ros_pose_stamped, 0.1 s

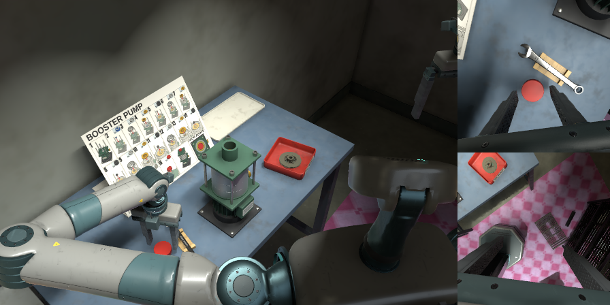R 454 -344 419, 1 0 -100, 0 -100 0, 128. L 415 410 45, 1 0 -100, -34 -94 0, 68. Base. Camera -313 318 1088, 71 -10 -69, -14 -99 0
right_pose: {position: {x: 0.4544, y: -0.3439, z: 0.4190}, orientation: {x: 1.000, y: 0.000, z: 0.003, w: 0.000}}
right_gripper: {position: 0.1280}
left_pose: {position: {x: 0.4151, y: 0.4102, z: 0.0452}, orientation: {x: 0.985, y: -0.170, z: 0.005, w: 0.001}}
left_gripper: {position: 0.0676}
base: {forward: 0.0000, left: 0.0000, turn_left: 0.000}

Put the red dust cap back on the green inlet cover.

right_pose: {position: {x: 0.4549, y: -0.3444, z: 0.4186}, orientation: {x: 1.000, y: 0.000, z: 0.003, w: 0.000}}
left_pose: {position: {x: 0.4143, y: 0.4138, z: 0.0355}, orientation: {x: 0.974, y: -0.228, z: 0.004, w: -0.001}}
base: {forward: 0.0001, left: 0.0002, turn_left: 0.001}
